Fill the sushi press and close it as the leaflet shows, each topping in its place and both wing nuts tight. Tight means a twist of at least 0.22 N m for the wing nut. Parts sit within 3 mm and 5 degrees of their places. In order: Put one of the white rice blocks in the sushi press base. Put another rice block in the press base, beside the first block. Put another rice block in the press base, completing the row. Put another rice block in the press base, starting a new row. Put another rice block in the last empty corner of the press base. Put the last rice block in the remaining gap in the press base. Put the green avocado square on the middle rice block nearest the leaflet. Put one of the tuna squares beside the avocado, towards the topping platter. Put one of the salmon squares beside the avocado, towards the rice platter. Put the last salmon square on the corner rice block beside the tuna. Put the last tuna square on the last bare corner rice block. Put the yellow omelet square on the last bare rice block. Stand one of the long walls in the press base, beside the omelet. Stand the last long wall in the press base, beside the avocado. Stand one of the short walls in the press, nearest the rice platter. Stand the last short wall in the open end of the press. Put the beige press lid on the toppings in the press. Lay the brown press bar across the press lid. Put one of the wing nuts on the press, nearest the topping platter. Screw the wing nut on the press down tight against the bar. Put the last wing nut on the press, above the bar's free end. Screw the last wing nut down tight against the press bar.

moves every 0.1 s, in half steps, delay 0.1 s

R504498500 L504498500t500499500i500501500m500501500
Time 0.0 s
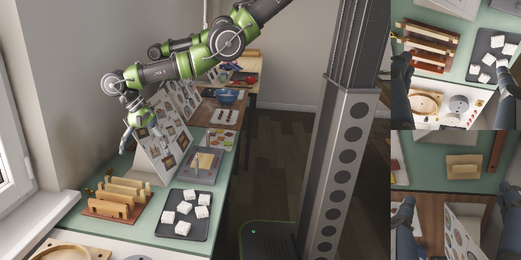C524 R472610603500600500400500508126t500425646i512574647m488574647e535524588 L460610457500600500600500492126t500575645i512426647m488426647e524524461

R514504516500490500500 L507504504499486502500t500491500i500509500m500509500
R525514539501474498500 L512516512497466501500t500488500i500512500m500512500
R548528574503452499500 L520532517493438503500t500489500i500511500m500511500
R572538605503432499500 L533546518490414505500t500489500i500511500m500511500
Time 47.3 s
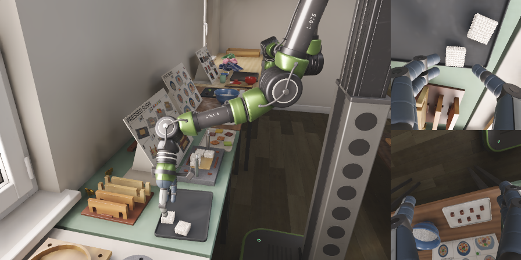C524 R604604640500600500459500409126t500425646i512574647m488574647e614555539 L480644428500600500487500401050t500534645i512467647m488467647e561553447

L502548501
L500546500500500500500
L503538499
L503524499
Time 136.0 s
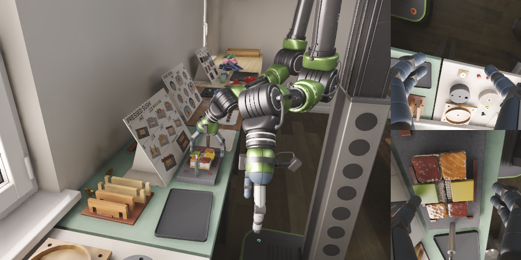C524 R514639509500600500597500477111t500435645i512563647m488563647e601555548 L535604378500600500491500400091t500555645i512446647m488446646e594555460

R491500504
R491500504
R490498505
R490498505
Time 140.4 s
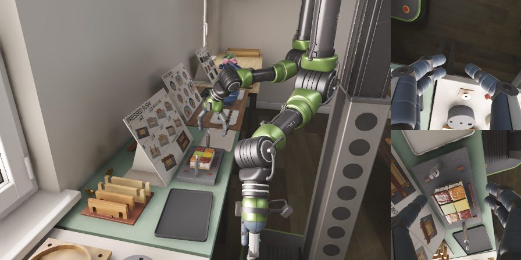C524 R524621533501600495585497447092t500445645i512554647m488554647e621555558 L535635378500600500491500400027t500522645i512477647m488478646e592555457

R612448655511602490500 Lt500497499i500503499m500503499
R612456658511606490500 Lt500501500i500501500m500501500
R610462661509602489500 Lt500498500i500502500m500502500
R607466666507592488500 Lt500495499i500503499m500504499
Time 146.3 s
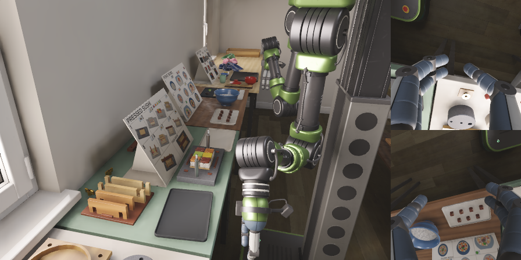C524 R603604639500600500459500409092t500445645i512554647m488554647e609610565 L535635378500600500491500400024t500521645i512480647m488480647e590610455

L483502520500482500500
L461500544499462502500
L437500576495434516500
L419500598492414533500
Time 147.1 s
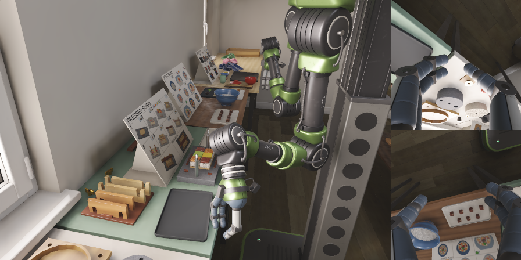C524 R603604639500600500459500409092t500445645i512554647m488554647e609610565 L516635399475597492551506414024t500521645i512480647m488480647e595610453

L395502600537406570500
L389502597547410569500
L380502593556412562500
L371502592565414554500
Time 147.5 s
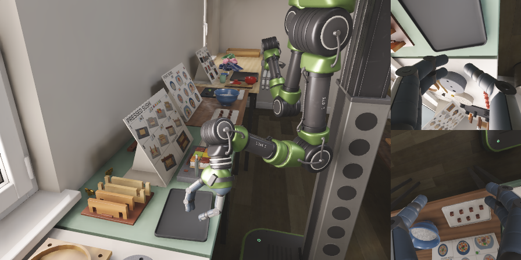C524 R603604639500600500459500409092t500445645i512554647m488554647e609610565 L498635415445583487577544453024t500521645i512480647m488480647e593610450

L364500593574414540500
L359500592579414527500
L355498592583414511500
L354498589582414496500
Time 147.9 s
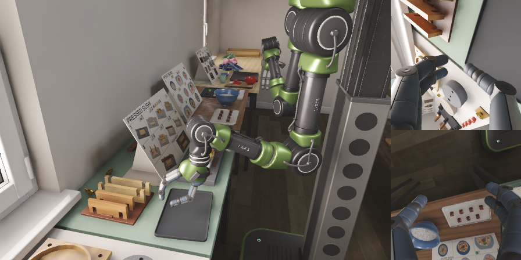C524 R603604639500600500459500409092t500445645i512554647m488554647e609610565 L476635429433573487573568512024t500521645i512480647m488480647e578610447

L355496587581412479500
L358494587577412465500
L362492584570410454500
L370492578559412445500
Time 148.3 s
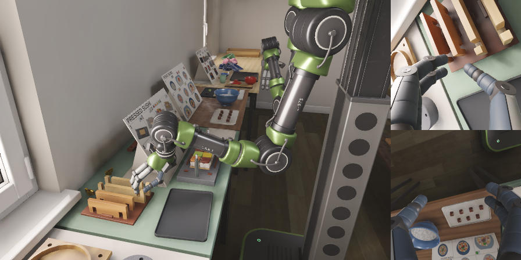C524 R603604639500600500459500409092t500445645i512554647m488554647e609610565 L453636443448585490558544569024t500521645i512480647m488480647e550605445

L393492564544426436500
L418490546529444429500
L441490532518460432500
L465492519511474451500
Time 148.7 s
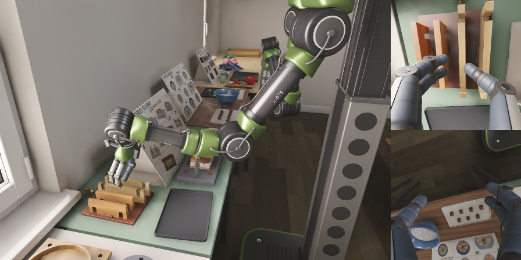C524 R603604639500600500459500409092t500445645i512554647m488554647e609610565 L437636453484599497534509594024t500521645i512480647m488480647e523588444

L485496509
L498500503
hold
hold
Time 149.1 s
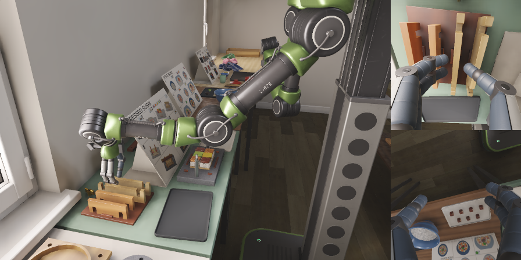C524 R603604639500600500459500409092t500445645i512554647m488554647e609610565 L434636455501600500526500596024t500521645i512480647m488480647e516582443

hold
hold
hold
L502516501
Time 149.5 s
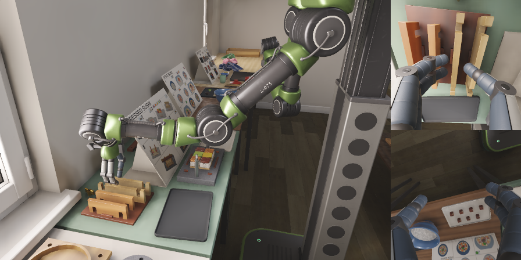C524 R603604639500600500459500409092t500445645i512554647m488554647e609610565 L434636455500600500526500596024t500521645i512480647m488480647e516582443

L502536501
L502548501
L501546498
L501530498
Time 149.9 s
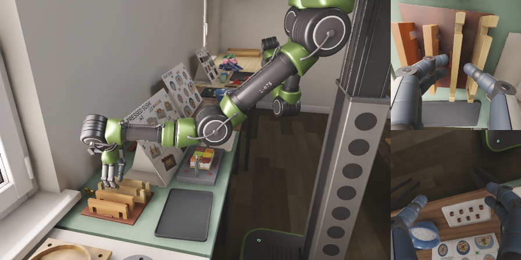C524 R603604639500600500459500409092t500445645i512554647m488554647e609610565 L434642455501600500526500596024t500521645i512480647m488480647e515582443

L503516499
hold
hold
hold
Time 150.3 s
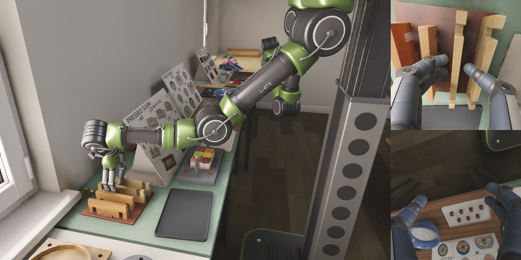C524 R603604639500600500459500409092t500445645i512554647m488554647e609610565 L434644455500600500526500596024t500521645i512480647m488480647e515582443

hold
Lt500495500i500506500m500505500
hold
Lt500495500i500506500m500505500
Lt500495500i500506500m500506500
Lt500495500i500506500m500506500
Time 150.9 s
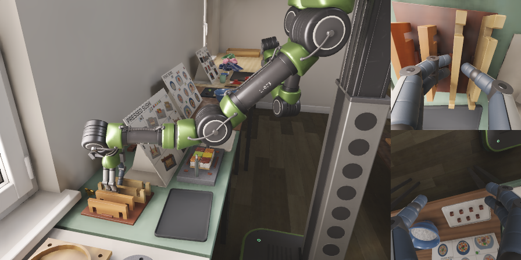C524 R603604639500600500459500409092t500445645i512554647m488554647e609610565 L434644455500600500526500596014t500516645i512486647m488485647e515582443

Lt500495500i500506500m500506500
Lt500499499i500502499m500501499
Lt500492497i500507497m500506498
Lt500485493i500512494m500511495
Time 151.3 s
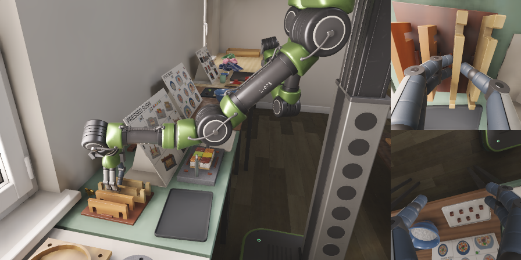C524 R603604639500600500459500409092t500445645i512554647m488554647e609610565 L434644455500600500526500596009t500515646i512488648m488488647e515582443

Lt500480490i500516492m500515493
L501486498t500482491
L501466498t500482491i500516493m500515493
L507444500500502512500
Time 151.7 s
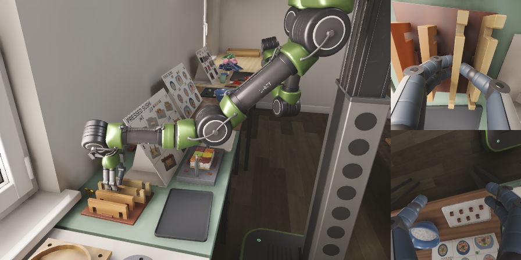C524 R603604639500600500459500409092t500445645i512554647m488554647e609610565 L434644455500600500526500596006t500512645i512489647m488489647e516582443

L517428499498504529500
L537422497496508545500
L570424493494516552500
L601430489489524557500
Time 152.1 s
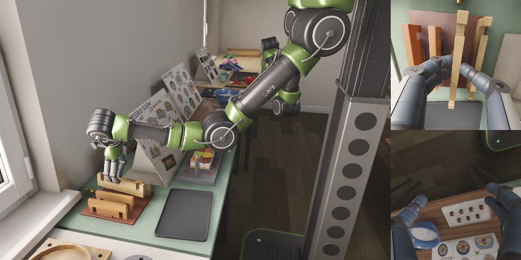C524 R603604639500600500459500409092t500445645i512554647m488554647e609610565 L436633455484599499528506596006t500512645i512489647m488489647e528593444

L634444488482536560500
L656456490475546564500
L660466499464560562500
L650474512455572559500
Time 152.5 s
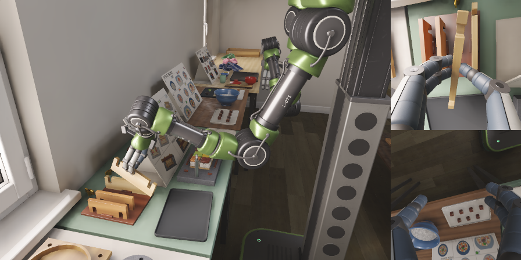C524 R603604639500600500459500409092t500445645i512554647m488554647e609610565 L456624453452588496541527587006t500512645i512489647m488489647e558607446

L627480526447580552500
L606486537442584544500
L586490543441584535500
L573492545440584525500
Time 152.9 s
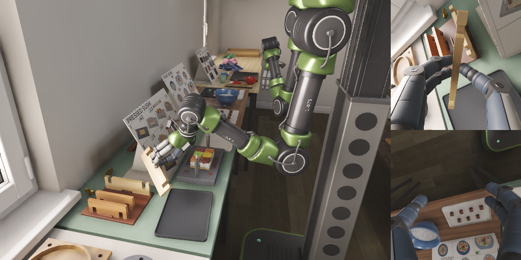C524 R603604639500600500459500409092t500445645i512554647m488554647e609610565 L475621458428569500559562552006t500512645i512489647m488489647e583611448

L563494546440584517500
L558494547441584513500
L556494551442582511500
L554494549442582514500
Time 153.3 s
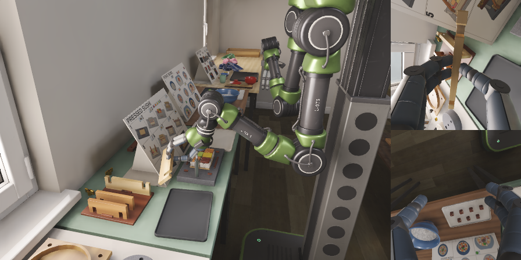C524 R603604639500600500459500409092t500445645i512554647m488554647e609610565 L484620466424563513564577499006t500512644i512489647m488489647e592610446

L554494549442582514500
L554494549443584512500
L551492550444584508500
L551492550443586505500
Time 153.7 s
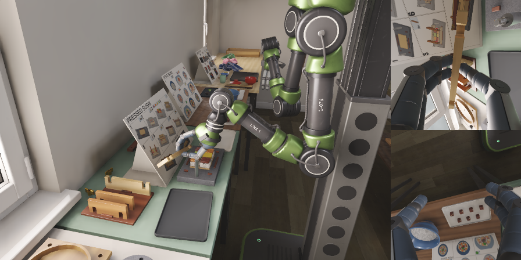C524 R603604639500600500459500409092t500445645i512554647m488554647e609610565 L493619474428564527546572449006t500512644i512489647m488489647e597609442

L550492549441588501500
L550492552440590499500
L550492552441592497500
L550490552442594495500
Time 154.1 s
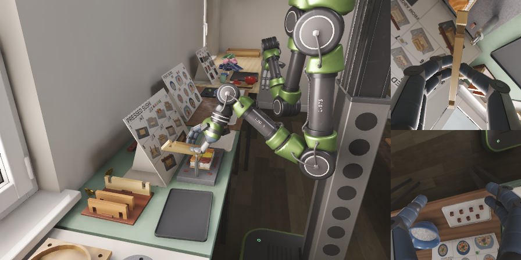C524 R603604639500600500459500409092t500445645i512554647m488554647e609610565 L501618483443574536511550414006t500512644i512489647m488489647e595609440

L549492551441596492500
L549492551441598492500
L548494553442600488500
L546496551442602483500t500483493m500516493
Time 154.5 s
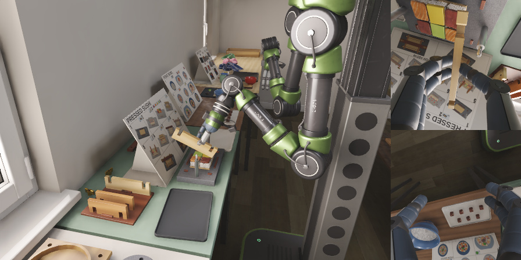C524 R603604639500600500459500409092t500445645i512554647m488554647e609610565 L509617492466588533464521409006t500512644i512489647m488489647e590610442

L542500549443604479500
L538504545444606477500
L536514541450608479500
L533522534459608479500
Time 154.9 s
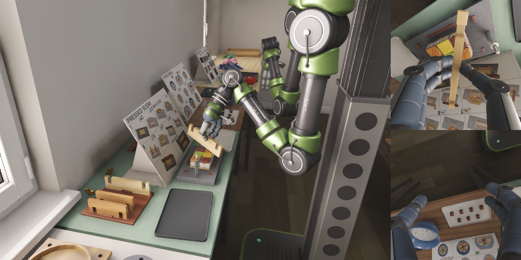C524 R603604639500600500459500409092t500445645i512554647m488554647e609610565 L516618499491598516420502440006t500512645i512489647m488489647e582611449

L527530528471608487500
L522538521484606492500
L516542512493594496500
L510542506498578499500
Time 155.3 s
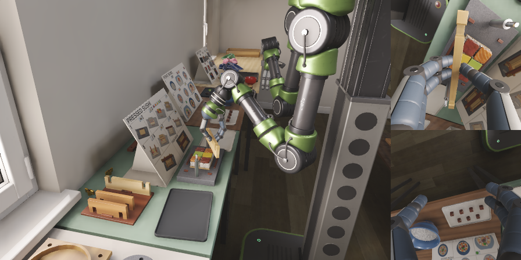C524 R603604639500600500459500409092t500445645i512554647m488554647e609610565 L520623504504600500400503494006t500512645i512489647m488489647e584611447

L505534503502552501500
L504528500502530501500
L503518499
L504514498
